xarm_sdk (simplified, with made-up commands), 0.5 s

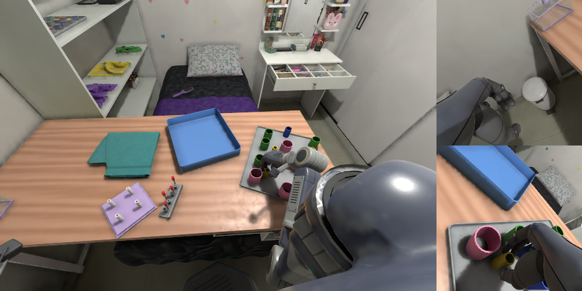R 363 -398 49, -1 1 -100, 100 0 -1, 20, tips 15 29 124, 24 64 126, 6 64 126, -10 40 66, -22 39 60. L 251 365 163, 0 0 -100, -28 -96 0, 29, tips 14 -25 124, 24 -69 125, 6 -69 125, -10 -40 66, -21 -39 60. Base. Head -26 49. Camera 102 -35 665, 59 -29 -75, -44 -90 0
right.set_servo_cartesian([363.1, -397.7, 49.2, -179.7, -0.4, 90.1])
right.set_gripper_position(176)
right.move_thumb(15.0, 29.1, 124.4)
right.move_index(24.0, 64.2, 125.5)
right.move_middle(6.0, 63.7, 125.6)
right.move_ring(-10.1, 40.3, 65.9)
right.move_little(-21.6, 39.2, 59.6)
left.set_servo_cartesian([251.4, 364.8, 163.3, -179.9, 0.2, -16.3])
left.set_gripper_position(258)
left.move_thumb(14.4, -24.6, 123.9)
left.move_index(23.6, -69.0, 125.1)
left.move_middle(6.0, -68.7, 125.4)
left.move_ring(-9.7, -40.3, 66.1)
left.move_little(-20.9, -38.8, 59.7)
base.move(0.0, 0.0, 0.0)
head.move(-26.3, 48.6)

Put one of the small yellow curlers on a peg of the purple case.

right.set_servo_cartesian([363.4, -397.1, 48.3, -179.7, -0.3, 90.0])
right.set_gripper_position(58)
right.move_thumb(15.4, 35.1, 123.2)
right.move_index(22.9, 59.2, 124.6)
right.move_middle(6.0, 59.2, 124.1)
right.move_ring(-10.1, 40.3, 64.9)
right.move_little(-20.6, 39.2, 57.6)
left.set_servo_cartesian([251.4, 364.6, 163.1, -179.9, 0.2, -16.3])
left.move_thumb(14.4, -24.8, 123.9)
left.move_middle(6.0, -68.8, 125.4)
left.move_ring(-9.7, -40.3, 65.8)
left.move_little(-20.7, -38.6, 59.6)
base.move(0.0, 0.1, 0.0)
